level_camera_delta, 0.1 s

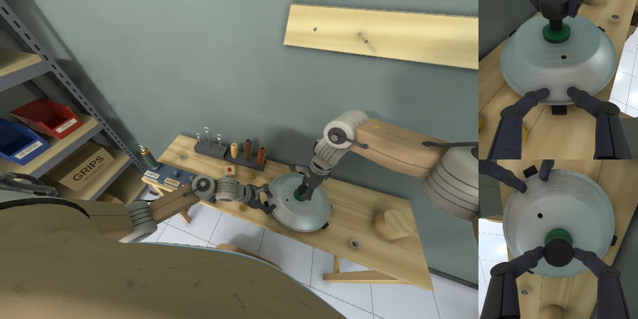R 250 560 278, 1 100 -1, 28 1 96, 38, tips 0 -27 145, 0 27 146. L 132 622 259, 73 67 12, 16 0 -99, 26, tips 0 21 146, 0 -21 146. Base. Head 21 53. Camera 679, 0 80 60, 100 0 0

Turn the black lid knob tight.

R500500501500541500485t500515496i500477493 L501501500500500500501t500500499i500500500 B500500500 E499500
